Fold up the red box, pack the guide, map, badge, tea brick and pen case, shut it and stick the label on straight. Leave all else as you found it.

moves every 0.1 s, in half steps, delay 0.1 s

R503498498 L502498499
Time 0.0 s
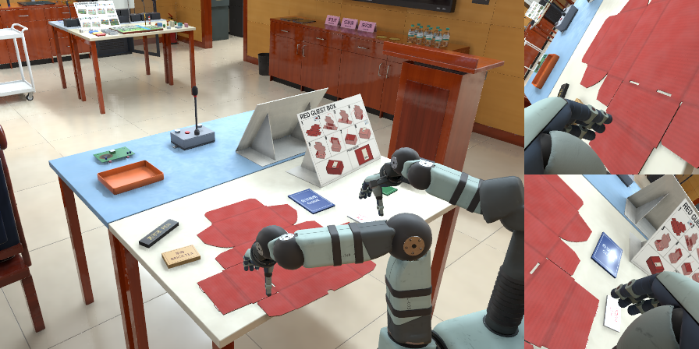C527 R583661532500600501468499595081t513490603i518589604m503590605r489590602e649628468 L505680471500600500533499406081t513510603i518411604m503411605r489410602e574621433

B503504505
B511513519
B521526538
B529537553
R488504499 B533544561
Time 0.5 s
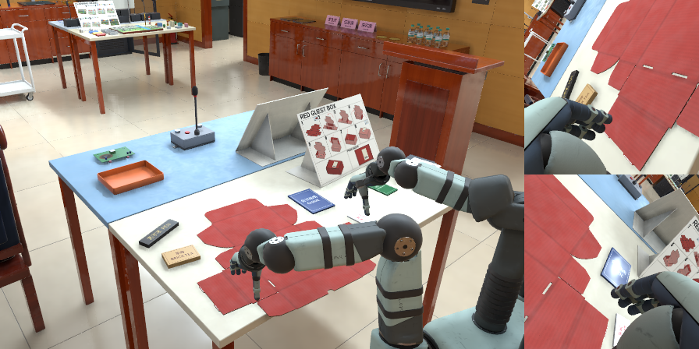C527 R568660531500600501461499592081t513490603i518589604m503590605r489590602e640628471 L494679465500600499540500408081t513510603i518411604m503411605r489410602e567621433

B533545563
B530541558
B524532546
B516519529
hold
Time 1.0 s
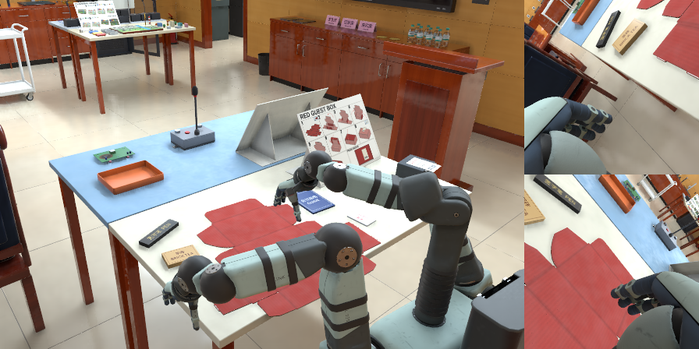C527 R521661522501600501444500583081t513490603i518589604m503590605r489590602e604628477 L462680442501600500557499418081t513510603i518411604m503411605r489410602e541621425

hold
hold
L499500498
hold
hold
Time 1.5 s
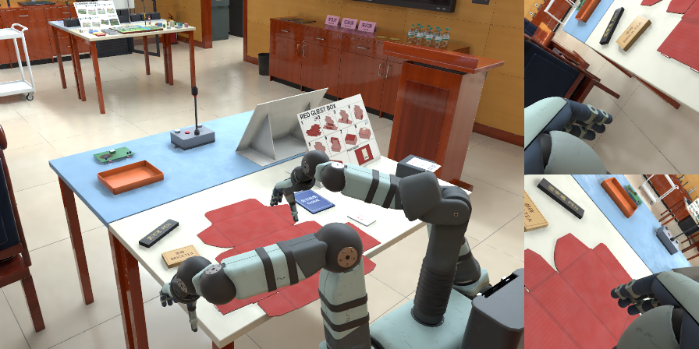C527 R520661522500600501443499582081t513490603i518589604m503590605r489590602e601628478 L462679442500600500558499418081t513510603i518411604m503411605r489410602e539621424

R504498501
hold
hold
hold
E499501
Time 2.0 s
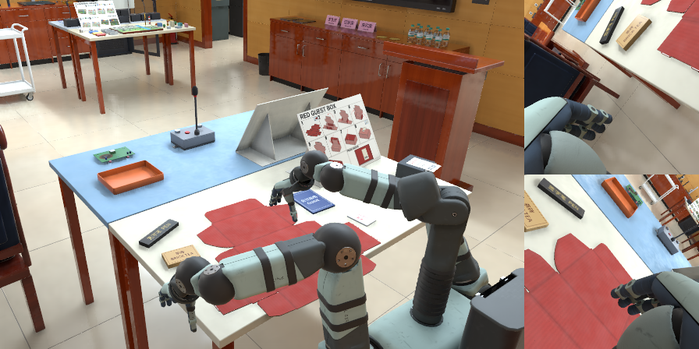C527 R520661522500600501443499582081t513490603i518589604m503590605r489590602e601628478 L462680442501600500558499418081t513510603i518411604m503411605r489410602e538621424

E486514
E459542
E426576
E397605
E383619
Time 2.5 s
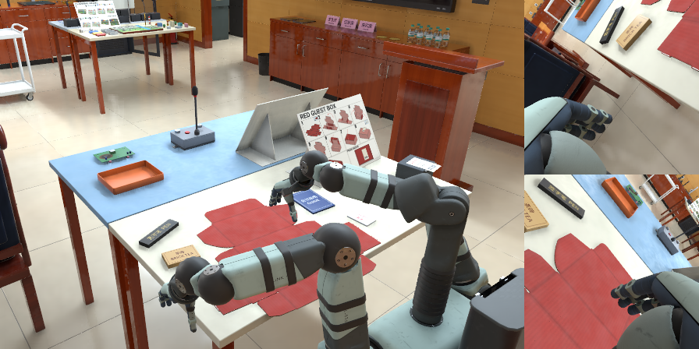C527 R520661522500600501443499582081t513490603i518589604m503590605r489590602e601628478 L462680442501600500558499418081t513510603i518411604m503411605r489410602e538621424

E388614
E412590
E446555
hold
hold
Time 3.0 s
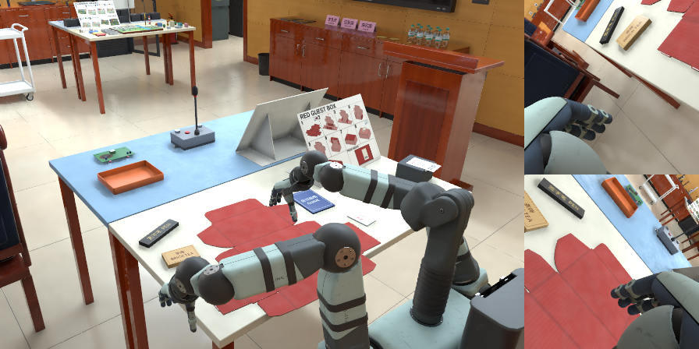C527 R520661522500600501443499582081t513490603i518589604m503590605r489590602e601628478 L462680442501600500558499418081t513510603i518411604m503411605r489410602e538621424

hold
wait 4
Ri499500500m500492500r500497501
Ri497500500m500471494r500480499
Ri496500500m501453476r501451484
Ri496500500m502457463r502448462
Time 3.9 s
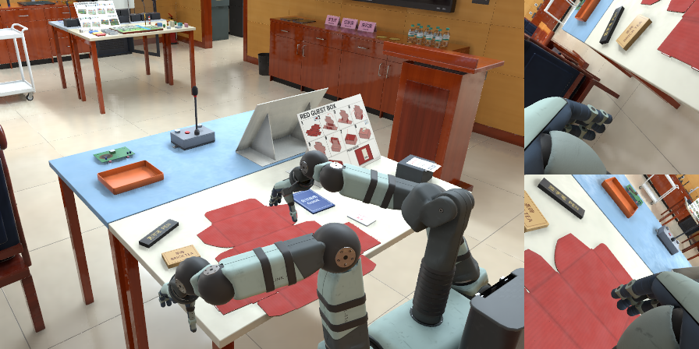C527 R520661522500600501443499582081t513490603i517589604m503580605r489585603e601628478 L462680442501600500558499418081t513510603i518411604m503411605r489410602e538621424

Rm502475466r502465457
hold
Rm500498493r500500486
Rm500499495r500500494
R503498500
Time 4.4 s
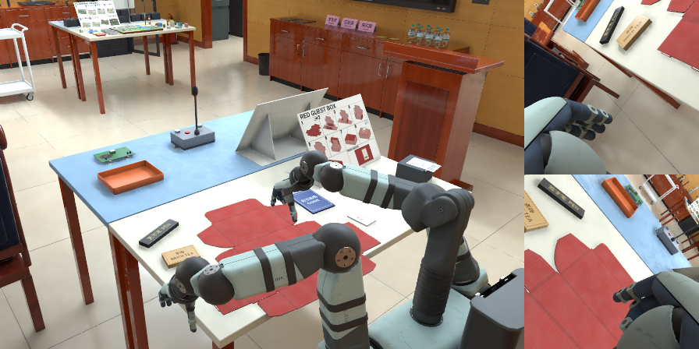C527 R520661522500600501443499582060t513489603i513588604m505537566r491534559e601628478 L462680442501600500558499418081t513510603i518411604m503411605r489410602e538621424

R503494500 L503494500
R503488500e499490502 L503486500e499490502
R503480500e499480502 L503478500e499480502
R503474500e499472502 L503474500e499472502
R503468500e499468502 L503468500e497468500
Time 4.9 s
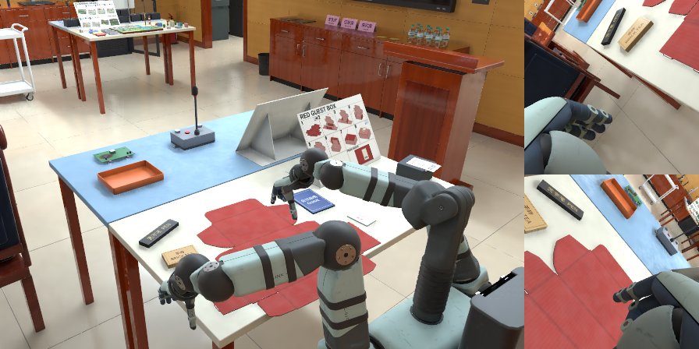C527 R520659522500600501443499582060t513489603i513588604m505536562r491533556e601626478 L462677442500600500558499418081t513510603i518411604m503411605r489410602e539619424

R503460500e499462502 L503460500e497462500
R504454498e497458500 L503454500e497458500
R504450498e496458499 L503448500e500456497
R503446500e494458498 L503444500e500456497
R504448501e496458499 L503448500e500456497
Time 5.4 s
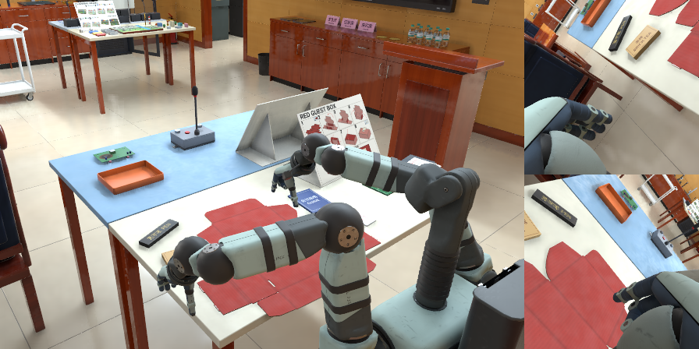C527 R520648522500600501443499582060t513489603i513588604m505536562r491533556e601616478 L462667442501600500558499418081t513510603i518411604m503411605r489410602e539609424

R503452500e496458499 L503452500e498456499
R503454500e497458500 L503454500e497456500
R503456500e497456500 L503454500e497456500
R503456500e499456502 L503454500e497456500
R503454500e497458500 L503454500e497456500
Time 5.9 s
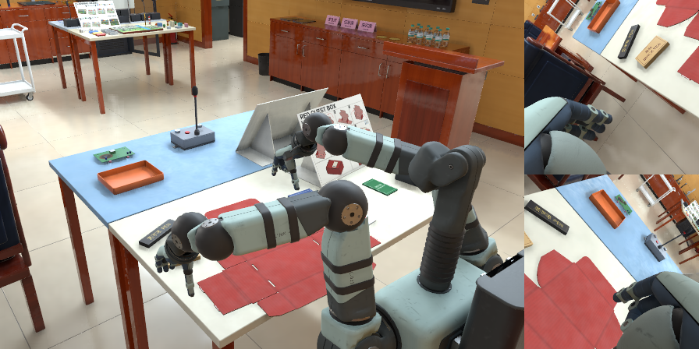C527 R520636522500600501443499582060t513489603i513588604m505536562r491533556e601605477 L462654442501600500558499418081t513510603i518411604m503411605r489410602e539597423

R504452501e497458500 L503454500e497456500
R504456501e499458502 L503456500e497456500
R503456500e497458500 L503454500e497456500
R503456500e497458500 L503456500e497458500
R503456500e497458500 L503456500e497458500
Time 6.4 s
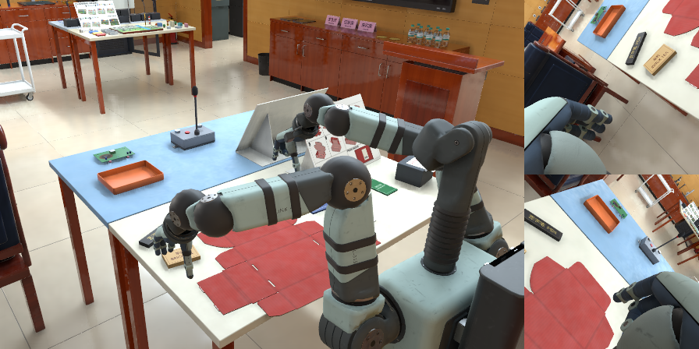C527 R520625522500600501443499582060t513489603i513588604m505536562r491533556e601593477 L462644442501600500558499418081t513510603i518411604m503411605r489410602e539586423

R503458500e499458502 L503458500e497458500
R504456498e497458500 L503454500e497458500
R504454498e497458500 L503454500e497458500
R503456500e497458500 L504456498e499458502
R504458501e499458502 L504458498e499458502
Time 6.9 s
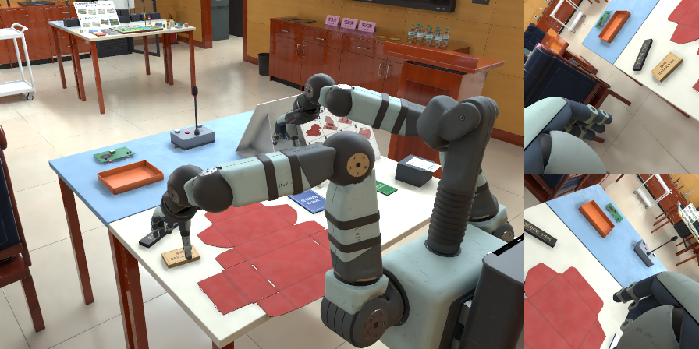C527 R520613522500600501443499582060t513489603i513588604m505536562r491533556e601582477 L462631442501600500558499418081t513510603i518411604m503411605r489410602e539575423

R504460501e499458502 L503458500e499458502
R503454500e497458500 L503454500e497456500
R503454500e497458500 L504454501e497456500
R504454498e497458500 L503454500e497456500
R504454498e497458500 L503452500e498456499
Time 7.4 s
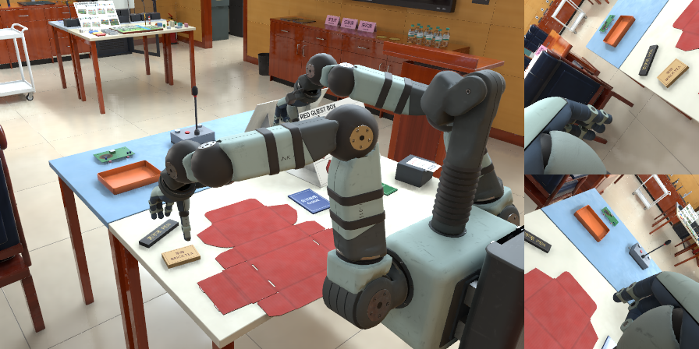C527 R520603522500600501443499582060t513489603i513588604m505536562r491533556e601571477 L462621442501600500558499418081t513510603i518411604m503411605r489410602e539563423

R503456500e499458502 L503456500e497458500
R504456501e497458500 L503456500e497458500
R504456501e497458500 L503456500e497458500
R504456501e497458500 L504454501e497458500
R504458498e497458500 L506456499e499458502
